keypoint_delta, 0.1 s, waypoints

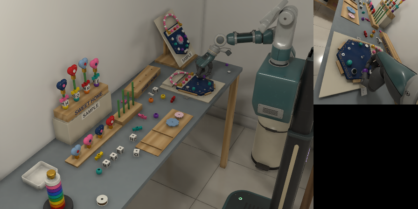R 260 1118 1870, 0 100 0, -88 0 -48, 5, tips 18 32 107, 19 59 108, 7 45 63, -10 42 56, -22 42 51. Base. Camera 1155, 0 57 82, 100 0 0

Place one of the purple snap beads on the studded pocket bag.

R499508500495500500503500505t500504497i501494497m500499500r500500501l501499501 B500500500
